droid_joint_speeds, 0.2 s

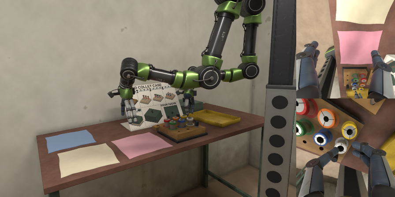R joints -36 -6 101 36 -76 117, 353 54 120, -1 1 -100, 11 -99 -1, 33, tips 0 -25 145, 12 24 146, -12 24 147. L joints 43 11 95 38 -93 111, 467 492 193, 0 0 -100, 85 -53 0, 126, tips 0 75 145, 12 -74 147, -12 -74 147. Torso joints 832. Base. Camera -179 1237 474, 56 -80 -20, -82 -57 -4

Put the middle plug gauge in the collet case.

[0.43, 0.20, -0.20, 0.05, -0.19, -0.24, 0.74, 0.000, 0.000, 0.000, 0.000, 0.000, 0.000, 0.000, 0.000, 0.000, 0.00, 0.00, 0.00, 0.00, 0.00, 0.00, 0.00, 0.000, 0.000, 0.000, 0.000, 0.000, 0.000, 0.000, 0.000, 0.000, 0.000, 0.000, 0.000, 0.00]
